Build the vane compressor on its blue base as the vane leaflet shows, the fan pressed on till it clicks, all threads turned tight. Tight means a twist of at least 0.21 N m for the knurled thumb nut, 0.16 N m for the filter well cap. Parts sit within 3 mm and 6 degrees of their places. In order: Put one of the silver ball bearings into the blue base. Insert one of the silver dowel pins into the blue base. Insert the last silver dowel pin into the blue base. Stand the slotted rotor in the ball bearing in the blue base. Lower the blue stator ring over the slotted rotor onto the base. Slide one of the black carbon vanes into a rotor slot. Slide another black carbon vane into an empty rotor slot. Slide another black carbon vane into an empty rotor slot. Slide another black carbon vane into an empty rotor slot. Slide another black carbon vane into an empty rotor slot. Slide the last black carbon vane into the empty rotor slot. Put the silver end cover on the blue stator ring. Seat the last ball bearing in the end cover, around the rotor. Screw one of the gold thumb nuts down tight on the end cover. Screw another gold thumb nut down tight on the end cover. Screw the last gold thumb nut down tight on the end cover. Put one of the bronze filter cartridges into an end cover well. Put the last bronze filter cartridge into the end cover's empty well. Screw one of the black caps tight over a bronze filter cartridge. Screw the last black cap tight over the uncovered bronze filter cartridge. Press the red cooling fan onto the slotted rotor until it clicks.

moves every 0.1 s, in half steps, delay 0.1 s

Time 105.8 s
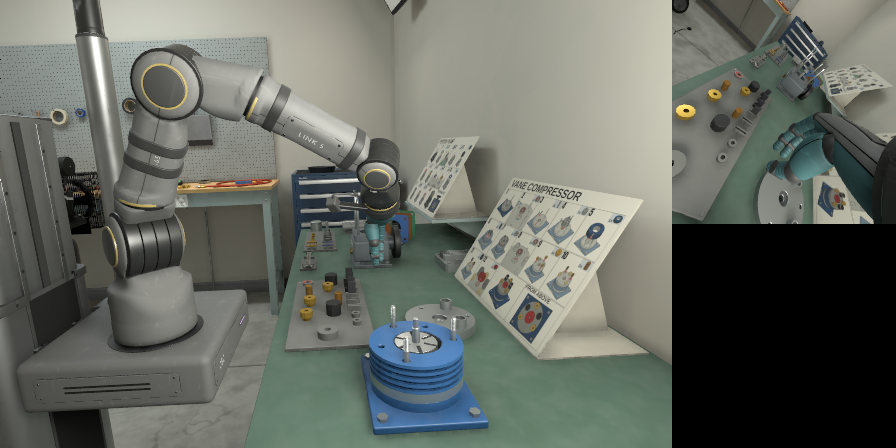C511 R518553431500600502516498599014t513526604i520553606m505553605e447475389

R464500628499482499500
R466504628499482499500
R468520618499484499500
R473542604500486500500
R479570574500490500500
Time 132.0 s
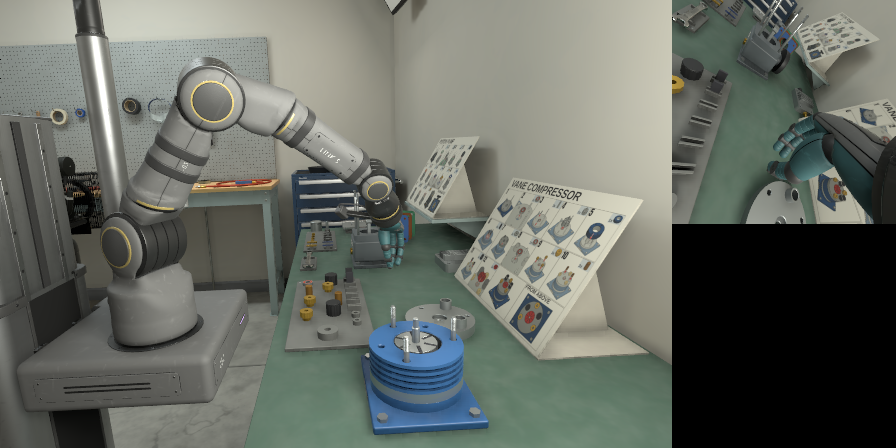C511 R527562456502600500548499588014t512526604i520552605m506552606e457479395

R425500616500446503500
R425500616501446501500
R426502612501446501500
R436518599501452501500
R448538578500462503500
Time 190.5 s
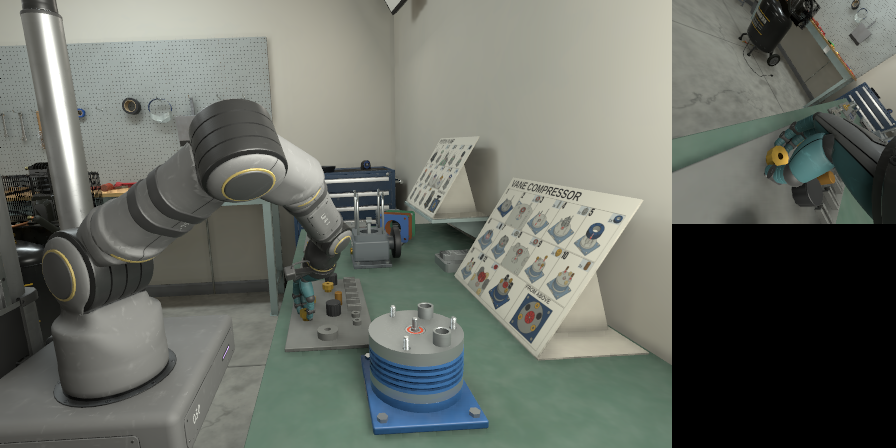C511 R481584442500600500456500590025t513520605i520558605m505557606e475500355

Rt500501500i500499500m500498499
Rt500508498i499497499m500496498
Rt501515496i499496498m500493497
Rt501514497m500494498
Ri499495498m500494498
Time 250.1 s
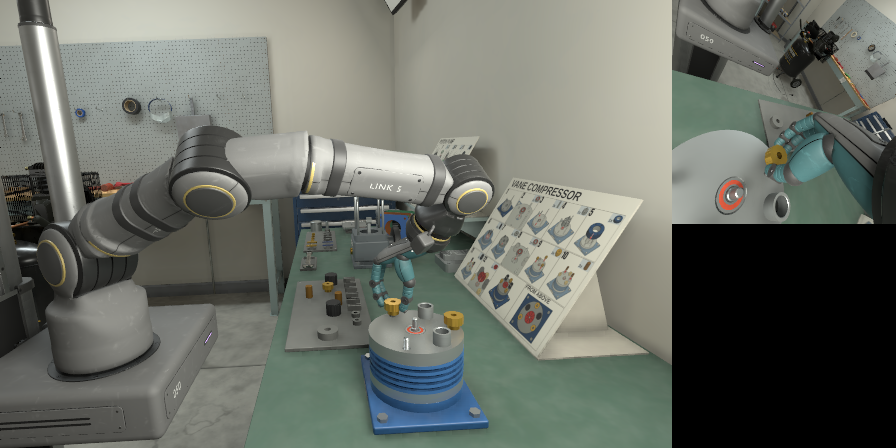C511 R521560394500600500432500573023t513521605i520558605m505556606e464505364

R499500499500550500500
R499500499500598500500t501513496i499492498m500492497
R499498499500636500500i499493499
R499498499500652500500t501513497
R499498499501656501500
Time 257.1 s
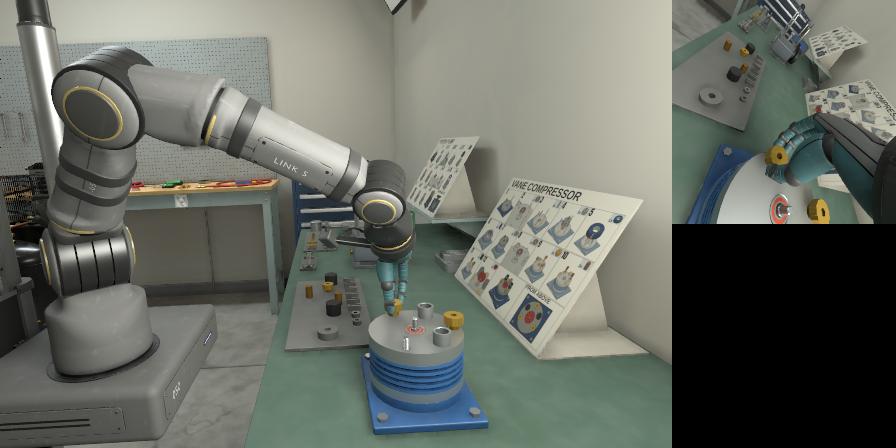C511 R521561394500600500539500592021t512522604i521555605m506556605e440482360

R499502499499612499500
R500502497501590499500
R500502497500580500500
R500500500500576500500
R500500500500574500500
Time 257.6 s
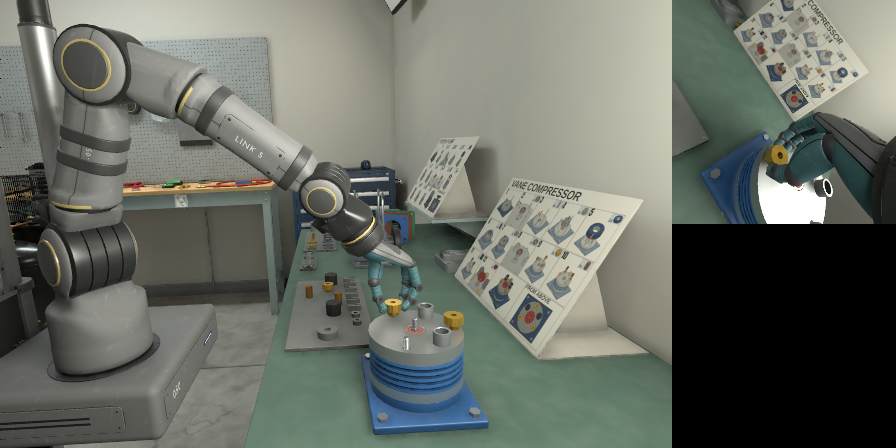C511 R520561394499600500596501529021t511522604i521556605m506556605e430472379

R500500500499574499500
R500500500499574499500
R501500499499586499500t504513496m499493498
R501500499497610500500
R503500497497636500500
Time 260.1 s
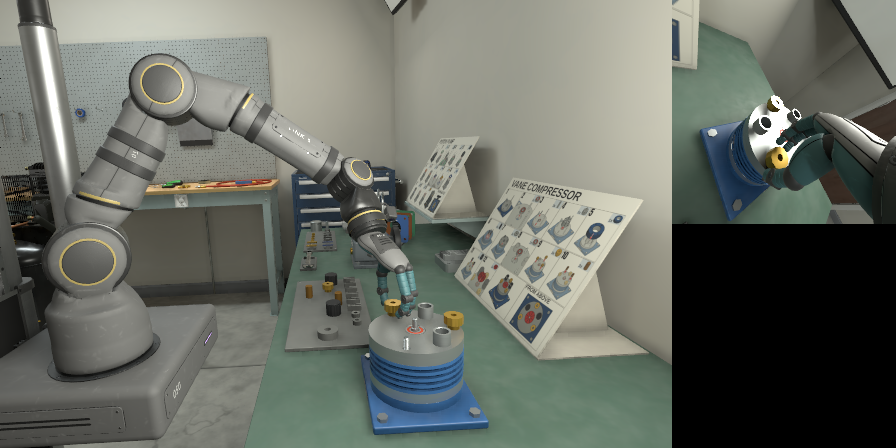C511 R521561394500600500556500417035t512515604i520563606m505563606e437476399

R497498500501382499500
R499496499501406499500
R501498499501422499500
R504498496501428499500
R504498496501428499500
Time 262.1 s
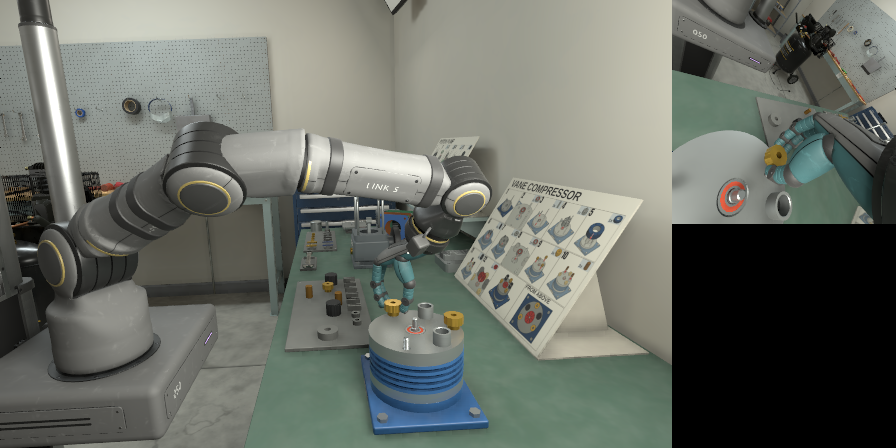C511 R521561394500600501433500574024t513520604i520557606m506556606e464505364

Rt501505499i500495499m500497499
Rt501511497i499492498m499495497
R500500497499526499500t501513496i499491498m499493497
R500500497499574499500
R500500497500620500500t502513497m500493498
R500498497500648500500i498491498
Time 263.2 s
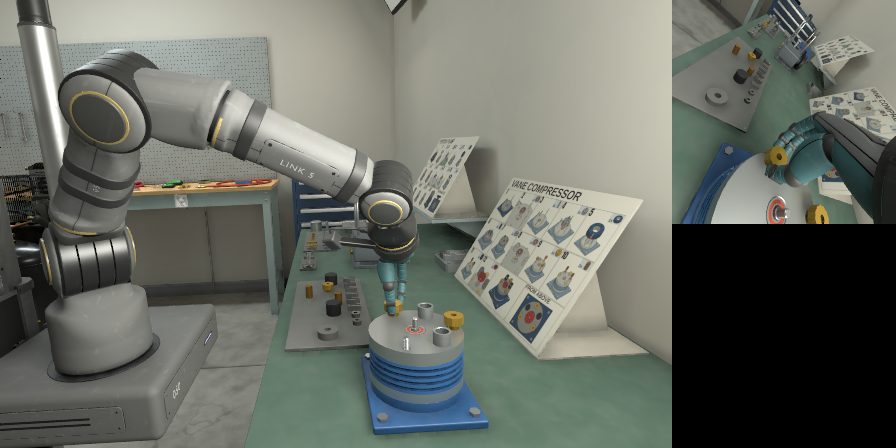C511 R521561394500600500543500590021t512521604i520555606m505554605e441483360

R498502496500620500500
R497502497500596500500
R497502497500582500500
R499502499500578500500
R497502500501576499500
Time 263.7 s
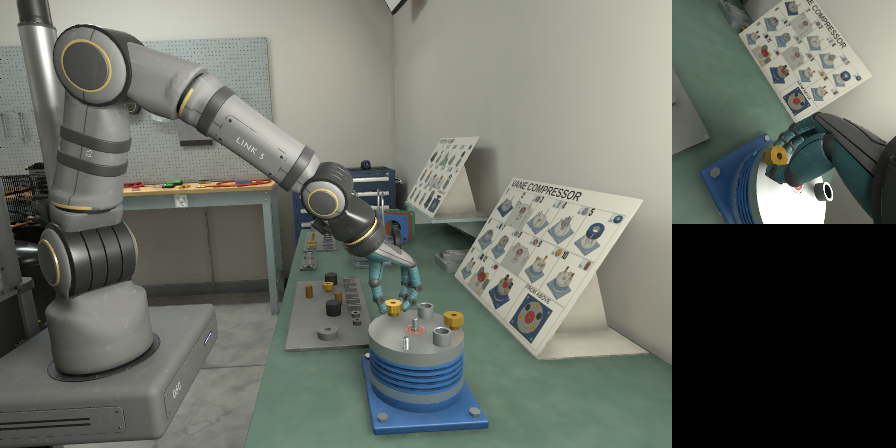C511 R521561394499600500596501528021t512521604i520555606m505554605e431472379

R497502500501574499500
R497502500501574499500
R500502500500578500500
R500502500497602500500
R501502499497628500500
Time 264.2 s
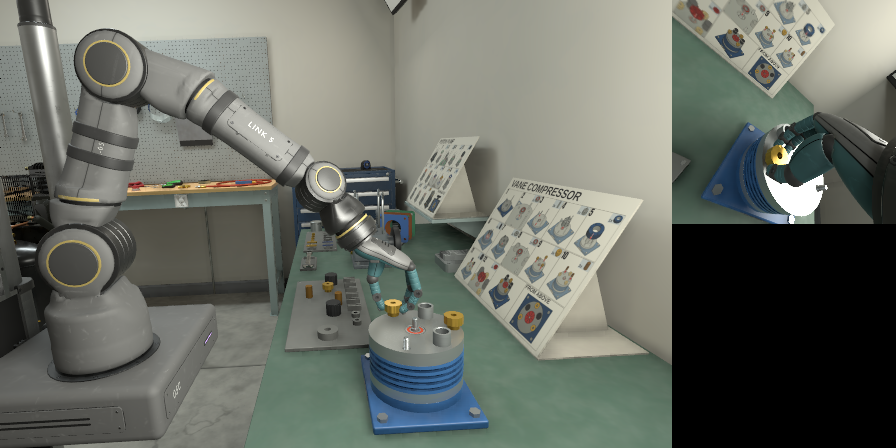C511 R520561394500600501597501476021t512522604i520556606m505555605e429471390

R501500499497648500500
R501500499497656497500
R500502500499658499500
R500502500499658499500
R500502500499658501500
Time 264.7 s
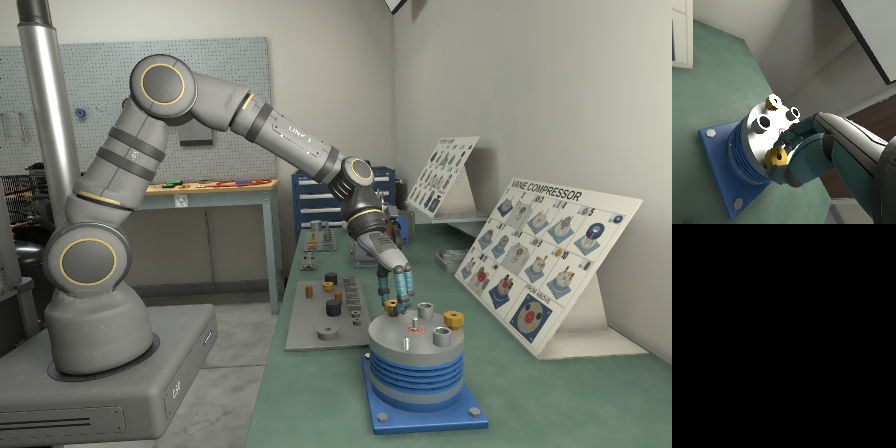C511 R520561394500600501533500406021t512521604i520554606m505554605e441478402

R501502501499650501500
R501502501499612501500
R501502501500568500500t503511498i499494499m500496499
R501500499500534500500t501503499i500498499m500498499
Rt500499500i500501500m500500499
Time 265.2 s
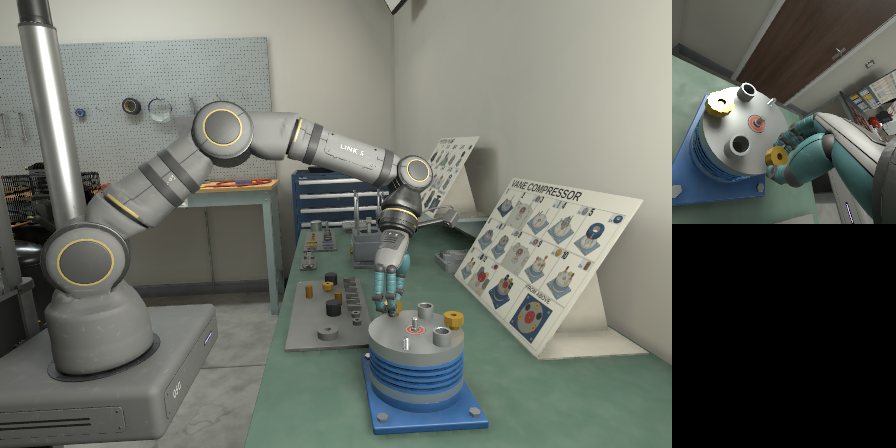C511 R520561394500600500448500415021t511521604i520555606m505554605e458494407

R501500499500502500500t500498500m500501500
R501500499500482500500t500498500i499502500m500502500
R501500499500438500500t501497500i500502500m500502500
R501500499500394500500t501495500i500507500m500506500
R500500500500362500500t501496500m500507500e412412482
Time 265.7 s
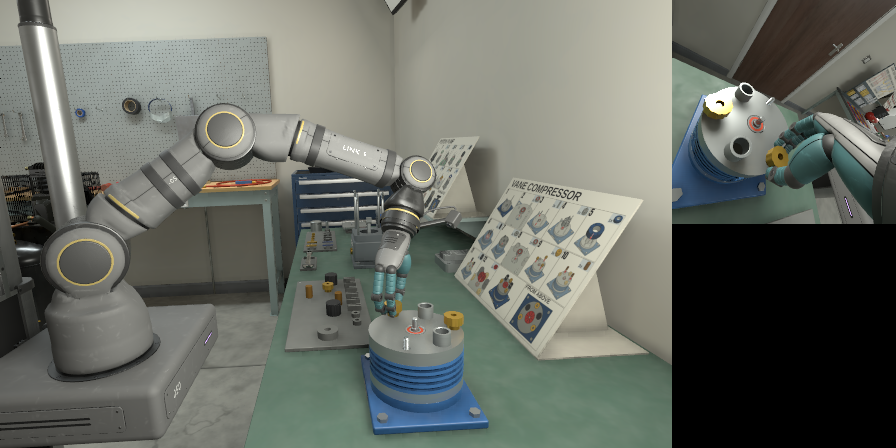C511 R521561394500600500449500414026t511518604i520557606m505557605e457493407

R499498499500348500500t501498500m500505500
R499498501501344499500
R499498501501342499500
R499500501501342499500
R496500502500346500500
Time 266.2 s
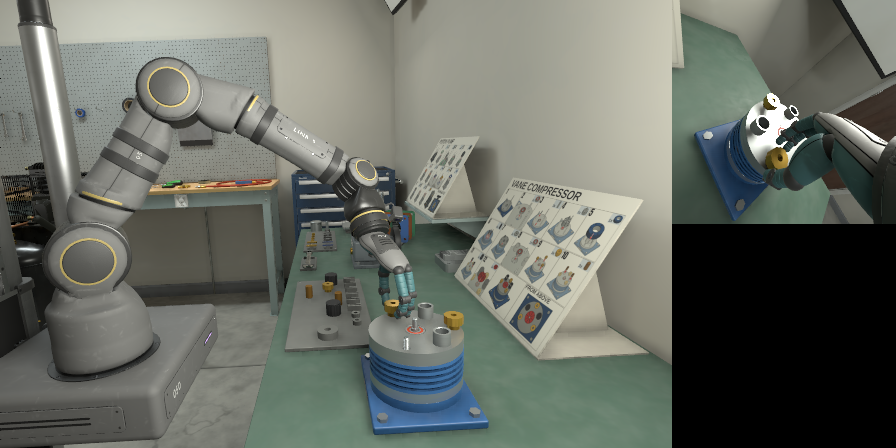C511 R521561394500600500548500412036t512515604i520563606m505563605e439477401

R497500500501370499500i500500499
R499498499501396499500
R501498499501418499500
R503498497500426497500
R503498497500428497500
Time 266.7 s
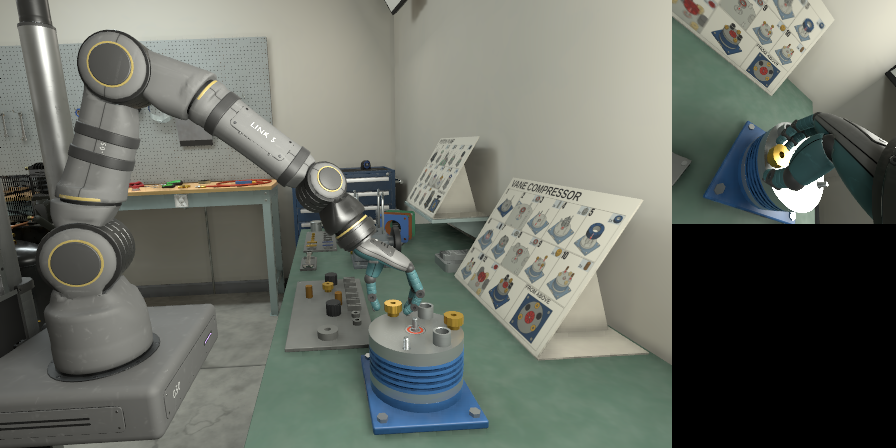C511 R520562394499600500597501478036t512515604i520563605m505563605e429471390

R504498496501428499500
R504498498501426499500m501501500
R504498498503424500500m501502500
R503498500503410500500
R503496500503384500500
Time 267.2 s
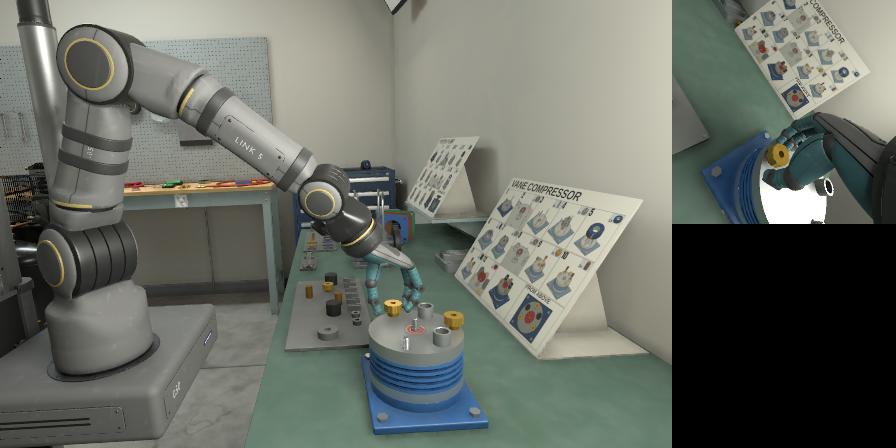C511 R520562394499600499594501534035t512515604i520563605m505563605e431472378

R503496500504362498500
R503496500504348498500
R501498499503344500500
R500500497501342501500
R498502496500344503500t501505500i500496500m500495500
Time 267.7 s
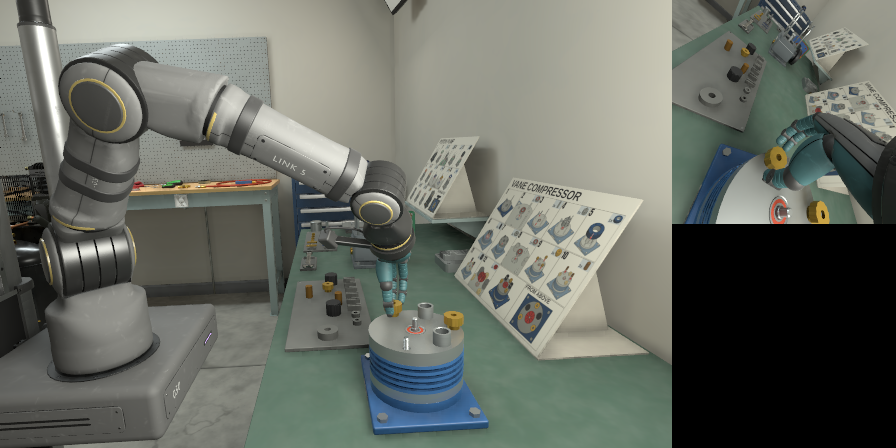C511 R521561395501600500528500596036t512515604i520563605m506564605e444484360

R500504494499344501500
R498504496499372501500i500496500
R499504499497418503500t500504500i500496500m500495500
Rt500504500i500496500m500495500
Ri500496500
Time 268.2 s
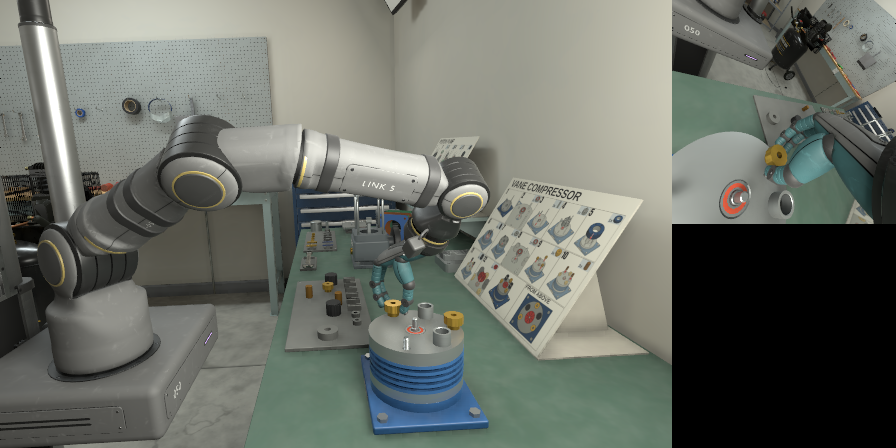C511 R521561394501600501435500576026t513520604i520559605m506558605e463503364

Rt500499500i500496500m500501500
Rt500504499i499499500m500498499
R500500497500508500500t501511497i499497499m499495498
R500500497500550500500t502522493i498492497m499489496
R501500499500598500500t502523492i499490497m499488496
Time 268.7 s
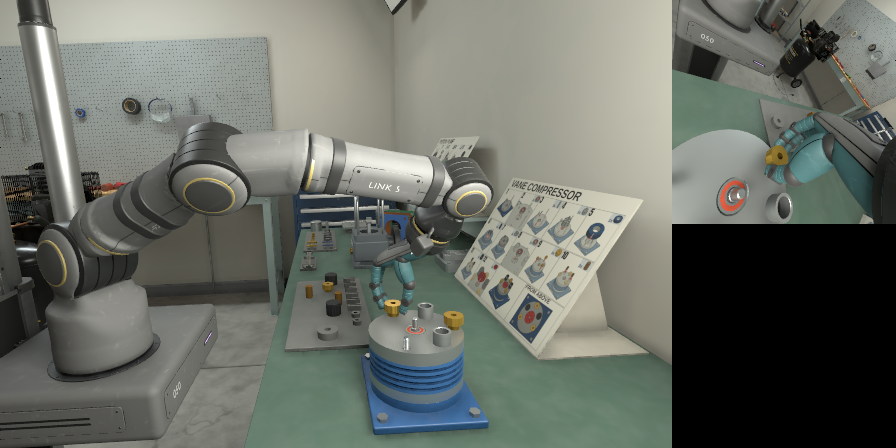C511 R520561394500600500432500574023t513521604i520557605m506557605e464504365

R500498500500636500500t502523492i499489497m500488495
R500498500500652500500t503526490i498487496m500486494
R500498500500656500500t503529488i498486495m499485493
R500500500500658500500t504532486i498485495m499484493
R499500499500656500500t504533485
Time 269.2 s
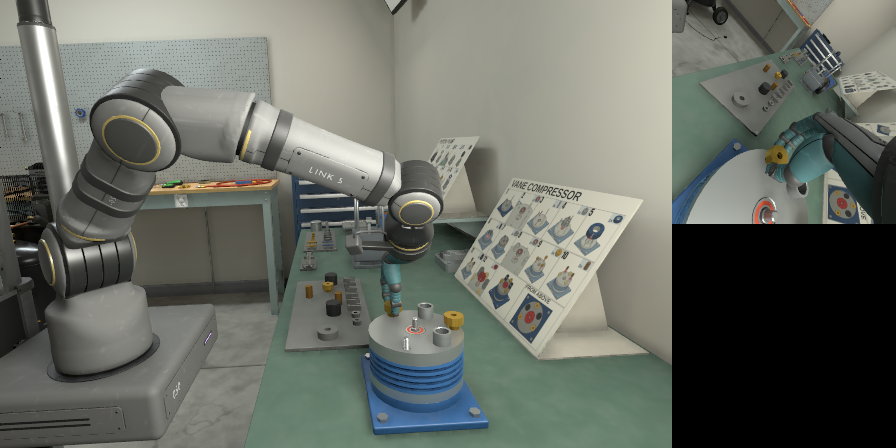C511 R521561394500600499512501599020t513522604i520555605m506555605e448488359

R499500499500652500500
R500500497501630499500
R499500499501604499500
R500502497500584500500
R500502500500576500500
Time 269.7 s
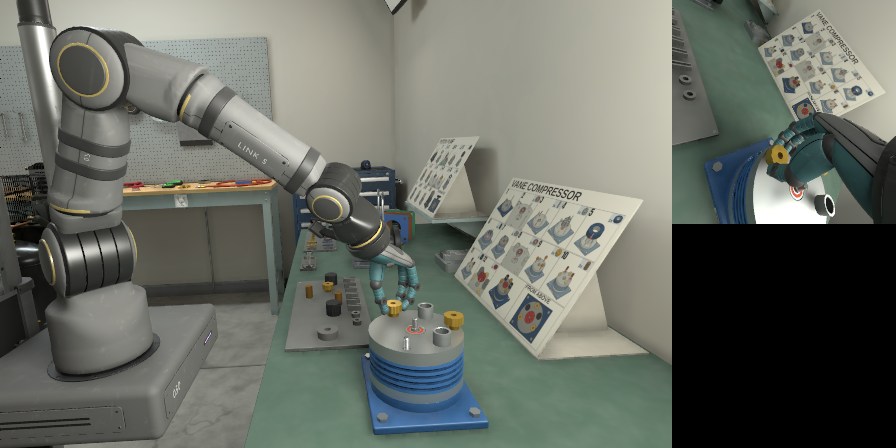C511 R520561394499600500590500543019t511523604i521555605m506556605e432473375

R500502500499574499500
R500500500499572499500
R500500500499572501500
R501500499499572501500t506531486
R501502499497588500500
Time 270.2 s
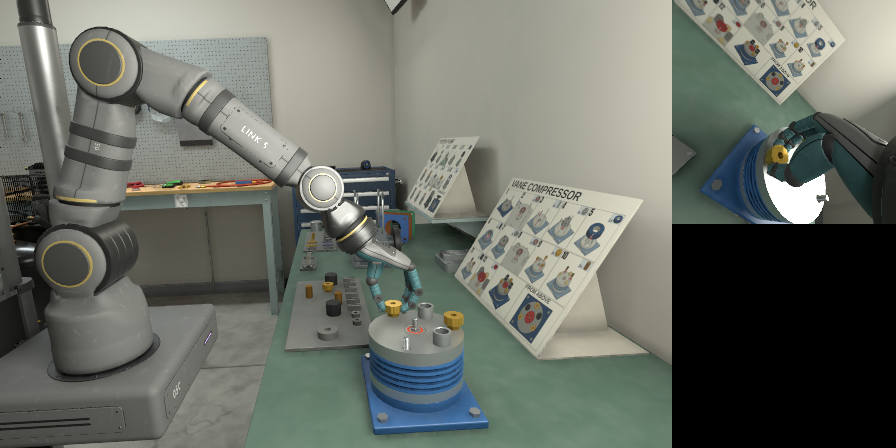C511 R520561394500600501600500496019t511524604i521555605m506556605e429471388

R501500499497612500500
R503500497496636502500
R504500498494650500500
R503500500496656502500
R501500499496658502500t506532485
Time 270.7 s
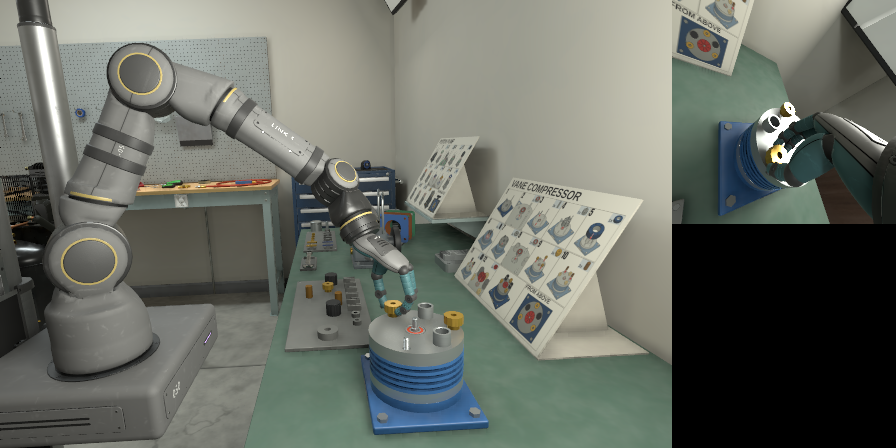C511 R520561394500600502562502422020t513523604i521555605m506555605e435475400

R501500499497658503500
R501500499497656503500
R501500499497632503500
R501500499499588501500
R501500499499546501500t503517495i498493498m499492497
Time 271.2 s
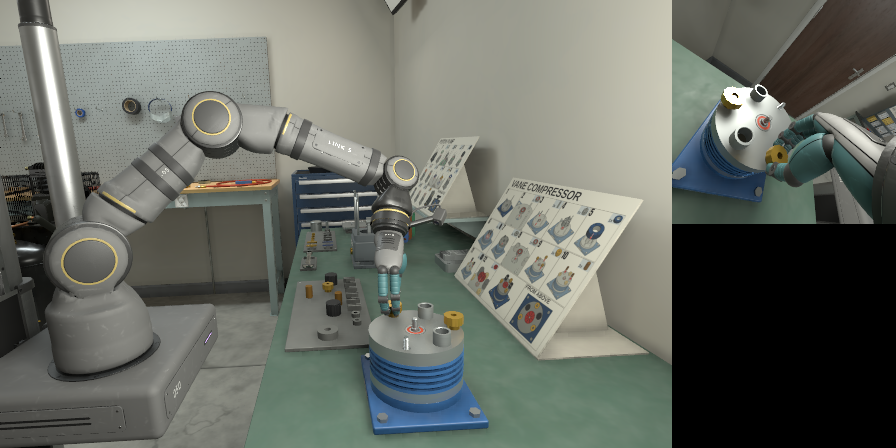C511 R520561394501600500458501409019t513523604i521555605m506555605e454491409

R503500497499522501500t500499500i500499500m500499500
R503500497500506503500i500501500m500501500
R501500499500492503500t500499500i500502500m500501500
R501500499500460500500t501499500i500503500m500502500
R501500499500416500500t501498500i500503500m500503500e448442500
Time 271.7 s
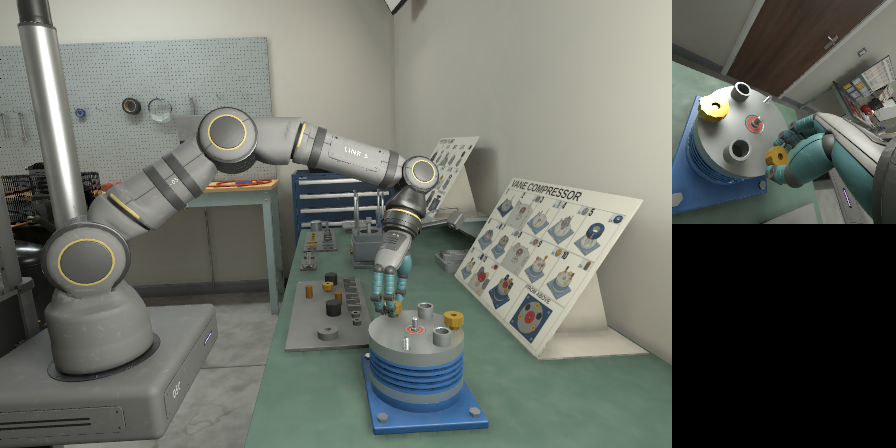C511 R520561394500600500440500420024t512520604i521556605m506557605e458496408

R499500499500378500500t501493500i500506500m500507500
R499498499500356500500t500494500m500507500
R499498501500348500500t500497500i499504500m499504500
R499498501499346499500
R499498501499346499500t500501500m499499500
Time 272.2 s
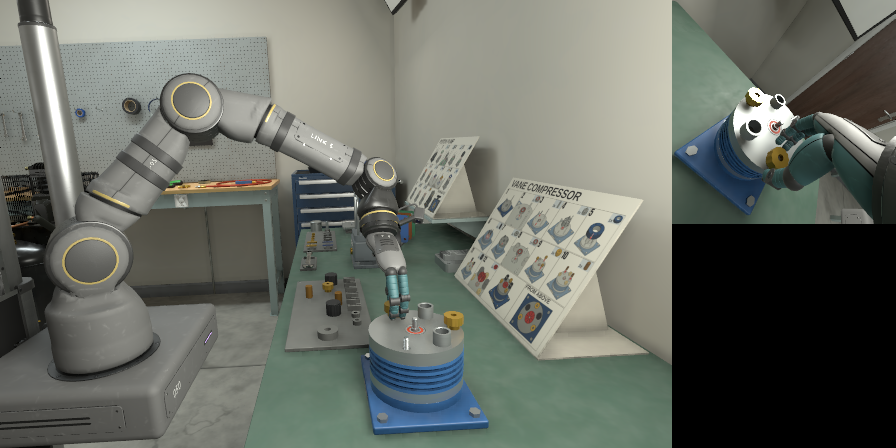C511 R521562394500600501503501400036t513515604i521562605m506564605e444481406

R499500501500346500500m500499500
R499498501500362500500
R499498499500386500500
R500498497500410497500
R503498497501424499500
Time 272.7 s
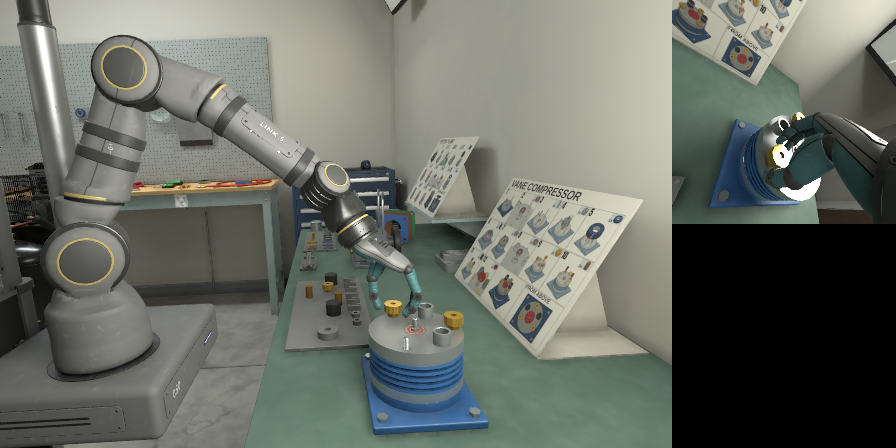C511 R520562394499600501589501454035t513515604i520563605m505563605e430472394

R503498497501430499500
R503498497500430500500
R503498497500430500500
R504498498501428499500
R506498500503426500500m500502500
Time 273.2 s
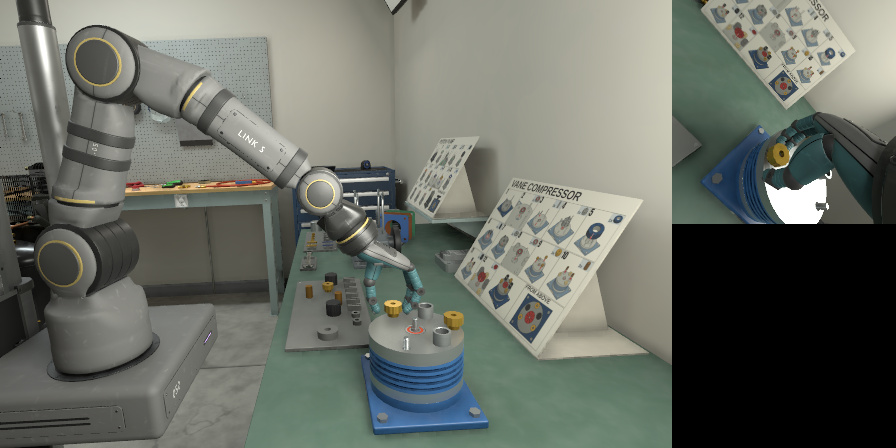C511 R520562394499600499599501513035t513515604i520563605m505562605e430471384

R504498501503406500500
R504496501503380500500
R503496500504358498500
R501496499504350498500
R501498499503348500500
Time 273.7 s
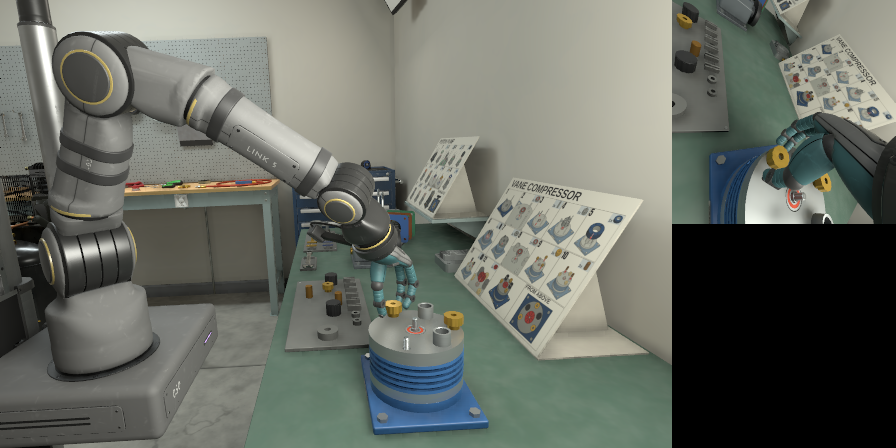C511 R520562394500600499566501575036t513515604i520563605m505564605e437477367

R500500497501348501500t500502500i500498500m500498500
R501502496500348503500t500505500i500496500m500495500
R500504494500352503500i500496500
R498504496500392503500t500504500i500496500m500495500
R497504497499438501500t500504500i500496500m500495500
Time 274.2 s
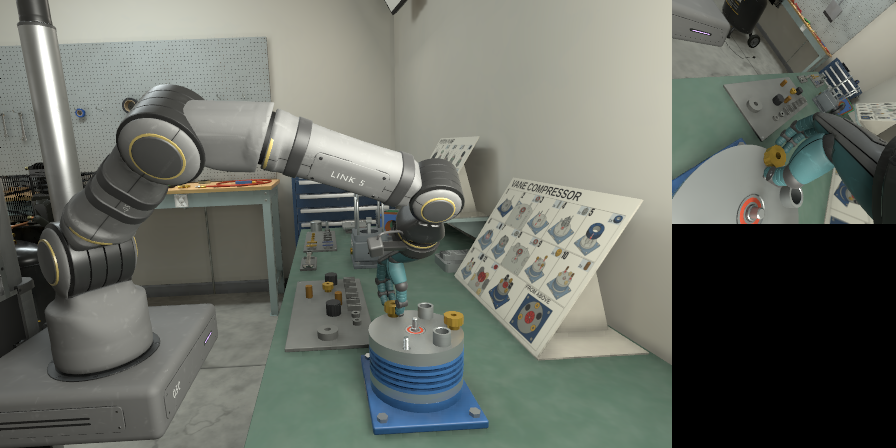C511 R521561394501600501465500594029t513518604i520560605m505560605e457496361

Rt500504500i500496500m500495500
R499500499t500504500i500498500m501500500
Rt500505499m500498499
R500500497499500501500t501518495i499492498m500492497
Rt503529488i498486495m499485493
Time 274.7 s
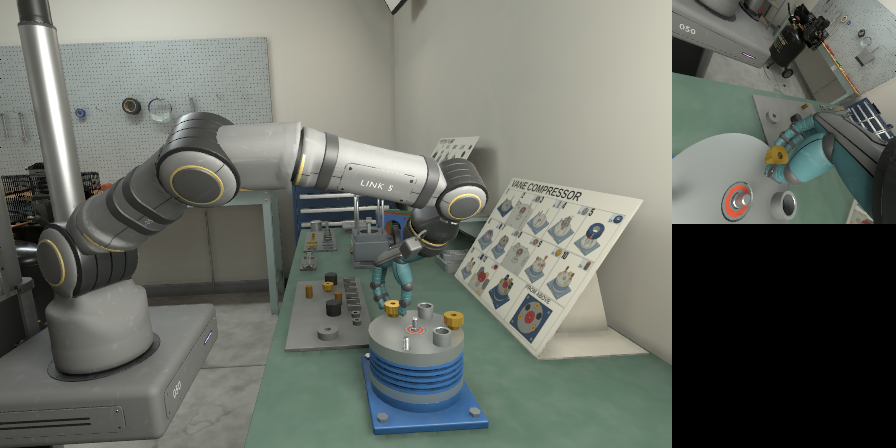C511 R521561394500600500441500581023t513521605i520557605m506557605e462502364

Rt504532485i498484494m499483492
R500498500500522500500t504532485i497483494m499482492
R500498500500568500500
R499498501500614500500
R499498501500642500500m499483493
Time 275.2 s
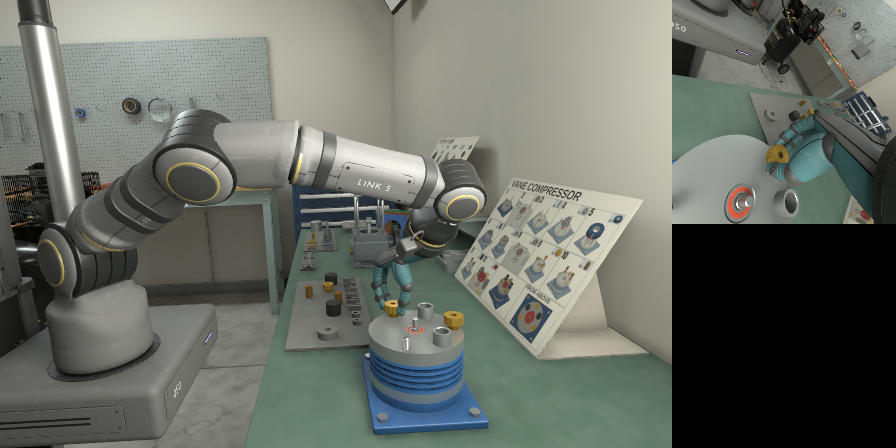C511 R521562394500600500446500584019t513524604i520556605m505556605e460500362

R500498500501652501500
R500498500501654501500
R500500500500654500500
R500500500500654500500
R500502497499642499500
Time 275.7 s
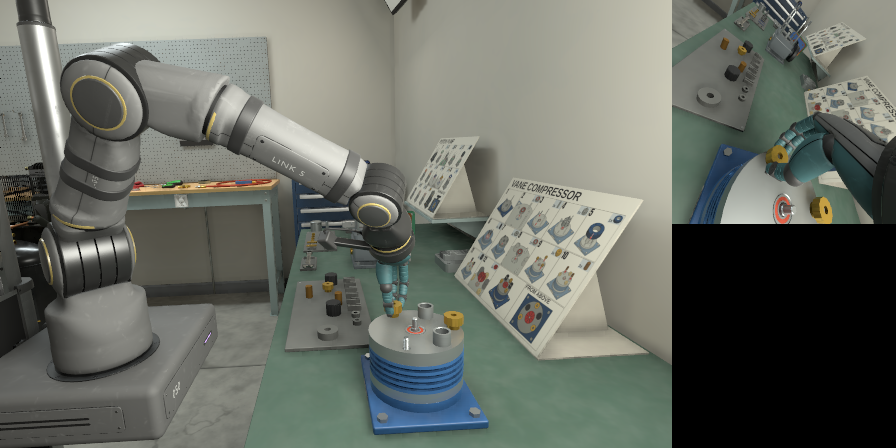C511 R520562394499600500552500586020t513523604i519555605m505554605e440480364

R500500497499618499500
R500500497499592499500
R501500499500576500500
R500500500500572500500
R500500500500572500500
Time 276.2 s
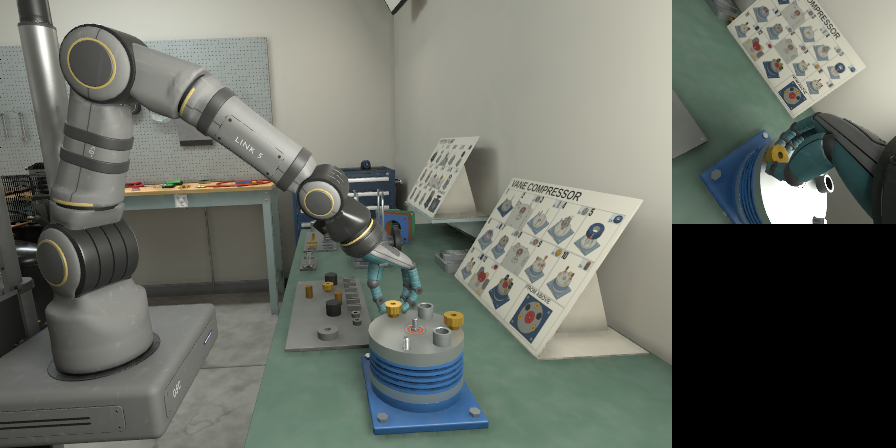C511 R520562394499600500598501519019t514523604i519556605m505555605e430471382

R500500500500572500500
R501500499499572499500
R501500499497576500500
R501500499497596500500
R503500497496620502500
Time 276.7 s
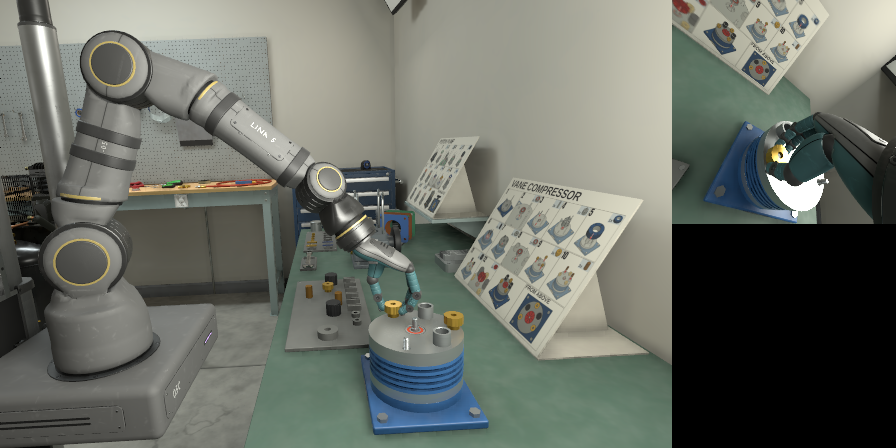C511 R520562394500600502595501468019t513523604i519556605m505555605e429471393

R501500499496622502500t502532485
R501500499496608502500
R501500499497590500500
R501500499497578500500
R500500497497556500500
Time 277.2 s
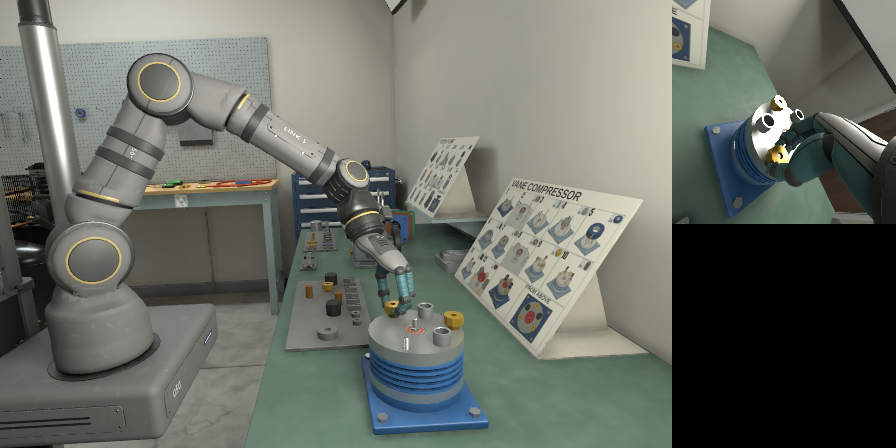C511 R520562394500600501545501411020t512523604i519555605m505555605e438477404

hold
Ri499485495
hold
hold
R500500497501518501500
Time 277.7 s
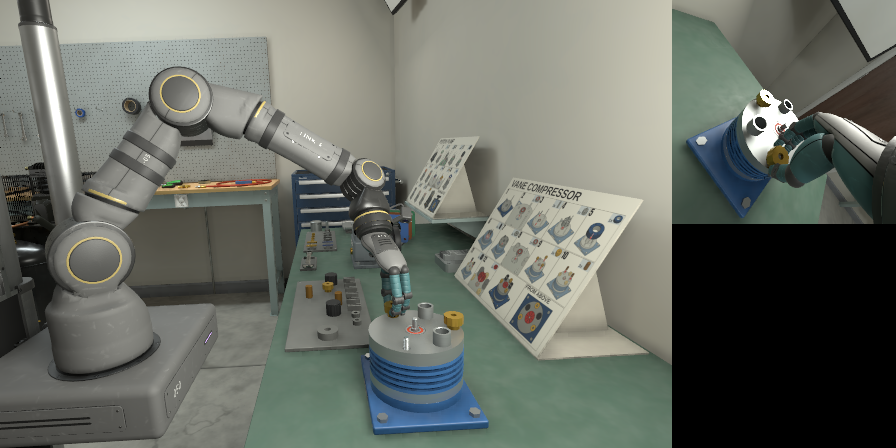C511 R521562394501600500522499403019t509523604i521554605m505555605e442480407

R500500497501536501500t508533485i497487495m499483492
R500500497501550501500
R499500499499550501500
R499500499499536501500
R499500499500520500500t511533485
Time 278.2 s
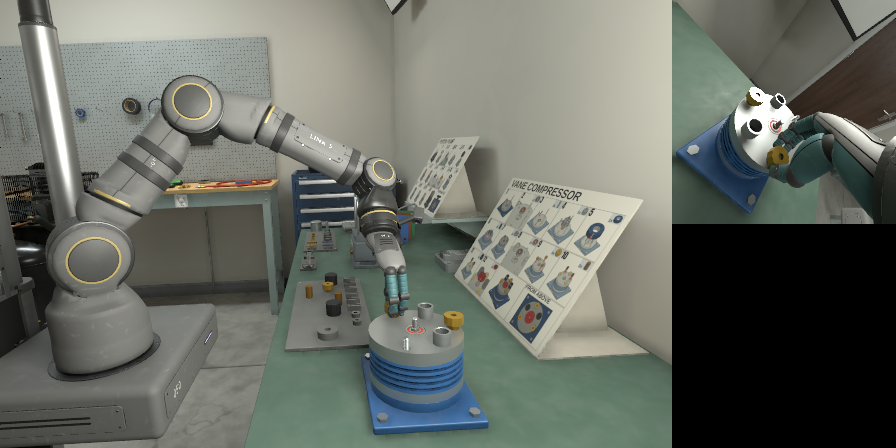C511 R521562394501600500500500400019t508523604i521554605m506556605e446484409

hold
hold
Rt513532485
hold
Rt508518495i498493498m499491496
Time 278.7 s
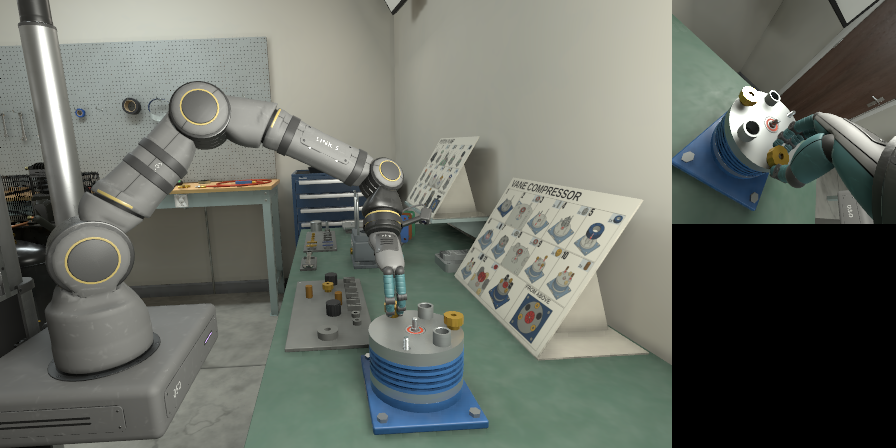C511 R521562394501600500491500400018t507524604i522554604m506556605e448486410

Rt499500500i500499500m500499500
Rt499499500i500501500m500501500
Rt500499500i500502500m500502500
Rt500499500i500502500m500502500
Rt500498500i500503500m500503500
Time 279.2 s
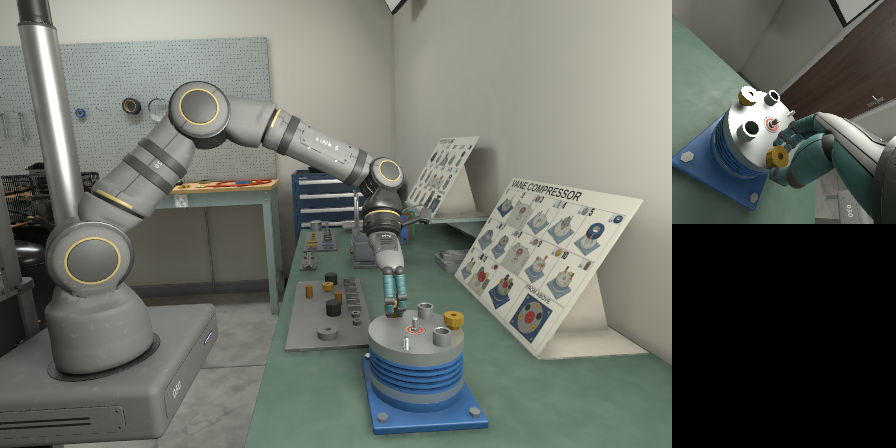C511 R520562394501600500491500400023t507521604i522556605m505558605e448485410

Rt503491500i500509500m500508500
Rt505492500i498509500m500506500
Rt505494500i498506500
Rt503499500
hold
hold
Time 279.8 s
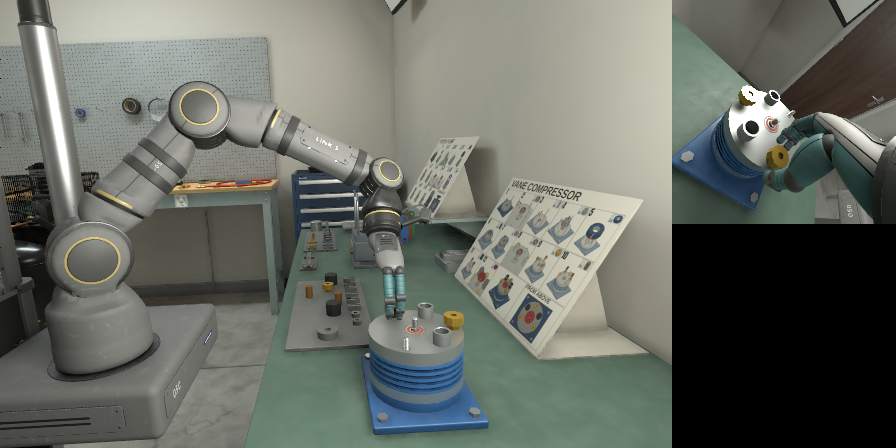C511 R520562394501600500491500400038t512514604i520565605m505564605e448486410

R500474506500492500500t501500501
R499452516500480500500
R498446542500450500500t501500500
R499460568500420500500
R499478591500396500500
R498490598500386500500
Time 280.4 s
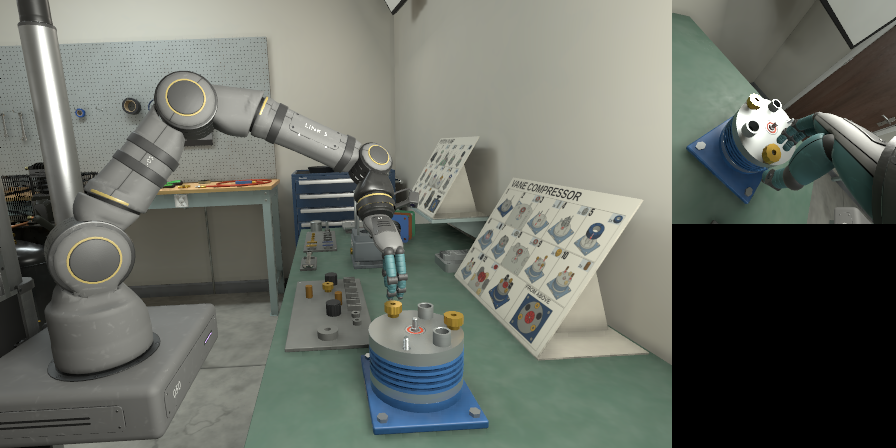C511 R520555400501600500514500401038t513514604i520565605m505564605e442481409

R497496599500384500500
R497498599500386500500
R495500601500386500500
R494500596501386501500
R491500594501384501500
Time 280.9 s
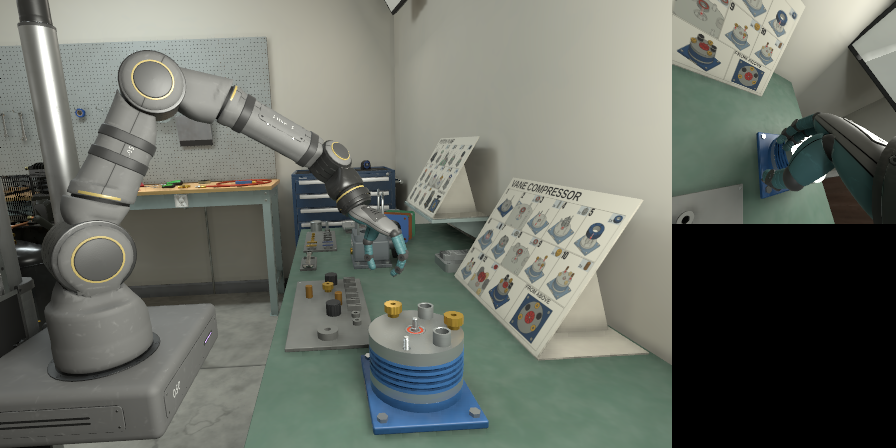C511 R520553419500600500577500436038t513514604i520565605m505564605e432474404

R488498591503384500500
R484498590503386500500
R480498588503386500500
R475500584503386500500
R472500581503386500500
